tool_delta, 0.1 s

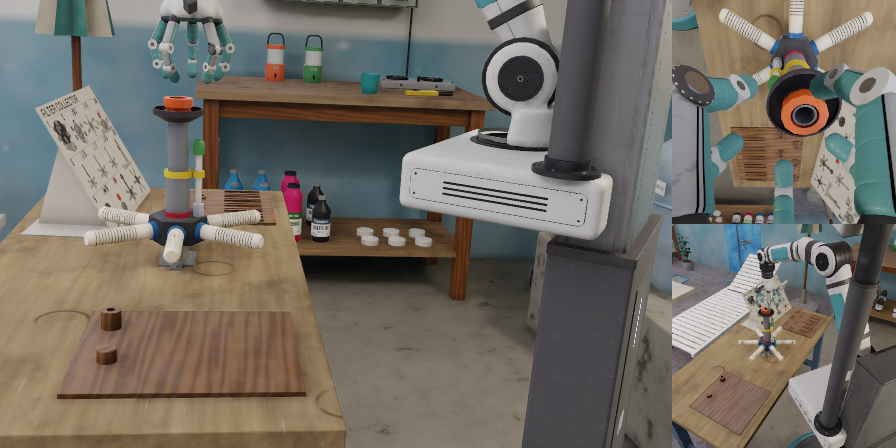R -247 136 1414, 0 100 0, -70 0 71, 76, tips 0 -46 147, 44 -14 147, 27 37 146, -27 37 146, -44 -14 147. Base. Camera 482, 2 27 96, 100 -6 0

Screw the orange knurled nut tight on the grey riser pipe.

R480459489500500500501t500499500i501500500m500500500r500500500l500500500 B500500500
